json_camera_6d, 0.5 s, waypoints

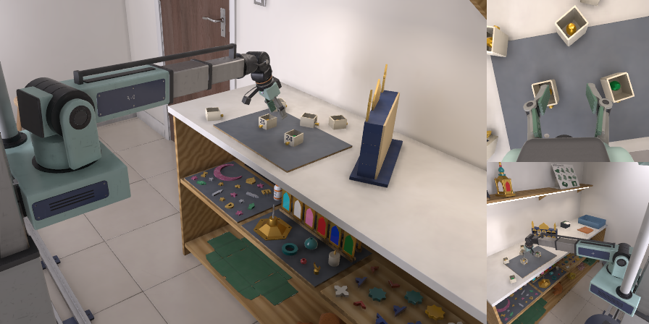R 128 -187 1792, 36 69 62, 49 43 -76, 64. Base. Camera 801, 1 -87 -49
{"arm": {"position": [0.128, -0.187, 1.792], "rotation": [0.794, -0.580, 0.181, 0.487, 0.429, -0.761], "gripper": 0.064}, "base": [0.000, 0.000, 0.000]}

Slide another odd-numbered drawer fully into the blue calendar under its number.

{"arm": {"position": [0.074, -0.187, 1.820], "rotation": [0.703, -0.648, 0.294, 0.633, 0.381, -0.674], "gripper": 0.064}, "base": [0.000, 0.000, 0.000]}
